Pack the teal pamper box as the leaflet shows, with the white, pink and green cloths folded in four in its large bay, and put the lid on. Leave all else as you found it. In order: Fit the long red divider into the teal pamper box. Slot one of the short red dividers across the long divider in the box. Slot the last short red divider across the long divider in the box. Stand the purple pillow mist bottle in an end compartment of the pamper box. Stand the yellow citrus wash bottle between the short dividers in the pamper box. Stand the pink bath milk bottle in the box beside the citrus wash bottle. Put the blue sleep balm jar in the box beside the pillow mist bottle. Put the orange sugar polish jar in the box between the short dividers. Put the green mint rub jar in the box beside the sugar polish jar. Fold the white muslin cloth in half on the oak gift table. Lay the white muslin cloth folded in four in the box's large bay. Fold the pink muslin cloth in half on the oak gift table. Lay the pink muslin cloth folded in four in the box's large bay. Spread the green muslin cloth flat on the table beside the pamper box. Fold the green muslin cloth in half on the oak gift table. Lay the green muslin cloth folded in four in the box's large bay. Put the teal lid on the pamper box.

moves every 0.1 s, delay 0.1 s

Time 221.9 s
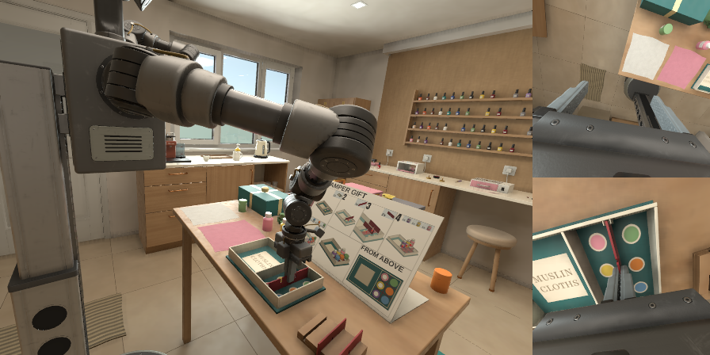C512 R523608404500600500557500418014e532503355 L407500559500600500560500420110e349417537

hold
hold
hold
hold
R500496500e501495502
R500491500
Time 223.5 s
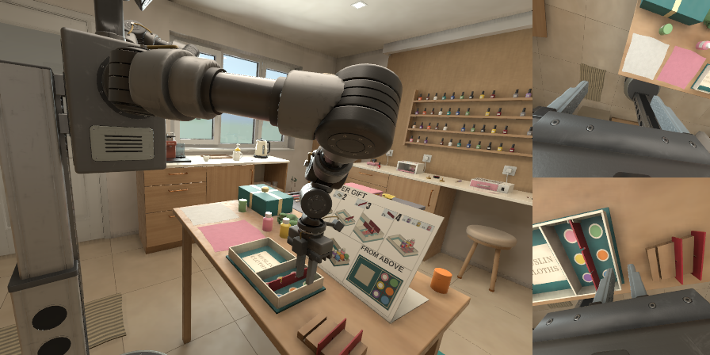C512 R532595383500600501561501421024e528491332 L408500558500600500560500420110e349417537

R518500459500497500500
R518500460500497500500
R518500459499497500500
R518501461499497500500
R514506470
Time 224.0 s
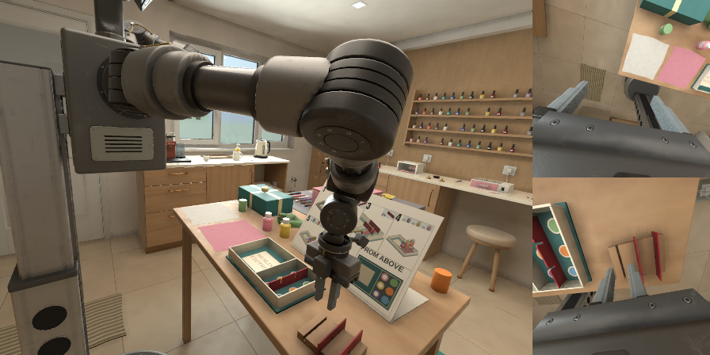C512 R541595363500600500565501424024e520490318 L407499558500600500560500420110e349417537

R508511481500499499500
R503513492
R501511498
R500506501
hold
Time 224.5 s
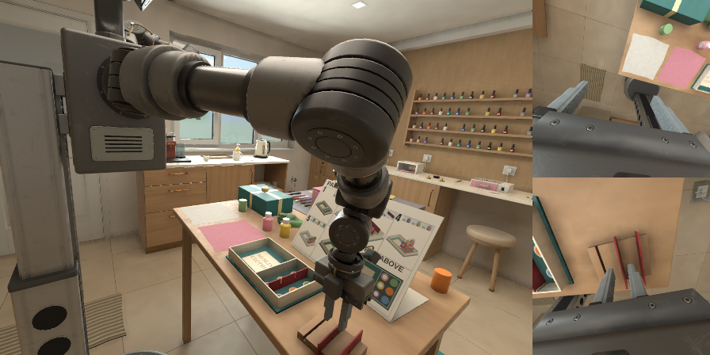C512 R543600358500600500566500425024e519492316 L407500559500600500560500420110e349417537

R500500500
hold
hold
R503502503
R506506505500499501500
R509512508
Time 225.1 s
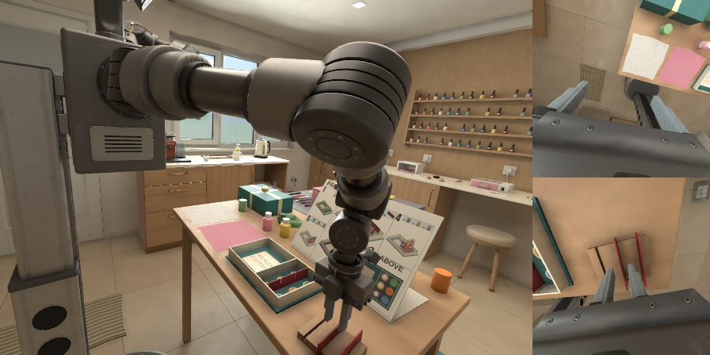C512 R544601359500600500566500425024e520493318 L407499558500600500560500420110e349417537

R510517508e510506519
R507518506
R503514502
hold
R499502500
